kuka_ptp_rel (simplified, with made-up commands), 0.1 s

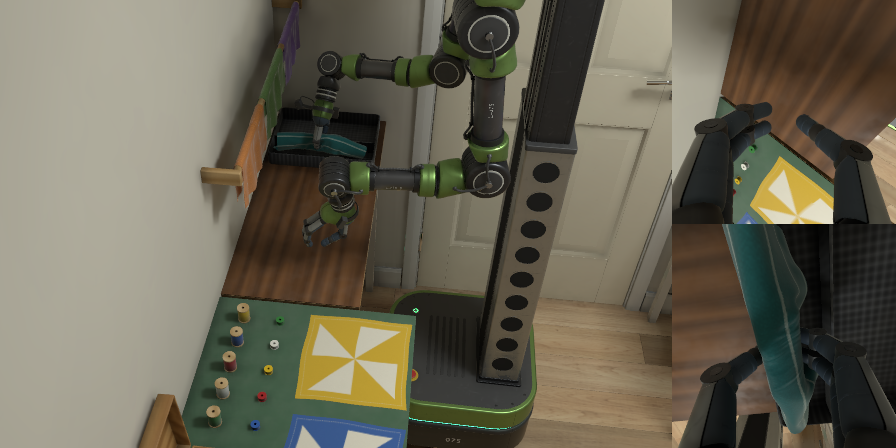R joints 12 1 83 41 -85 74, 490 -228 77, 14 -1 -99, -5 -100 0, 14, tips 0 -16 144, 12 16 146, -12 15 146. L joints 7 -13 105 12 -103 11, 420 233 117, 47 0 -88, -83 -34 -44, 26, tips 0 22 145, 12 -21 146, -12 -21 146. Torso joints 784. Base. Camera 181 1669 1506, 10 -73 -68, -99 -13 0

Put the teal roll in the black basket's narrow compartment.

R: PTP_REL {A1 0.26, A2 0.20, A3 -0.57, A4 0.01, A5 0.11, A6 -0.44}
R: GRIP(0.0)
L: GRIP(27.0)
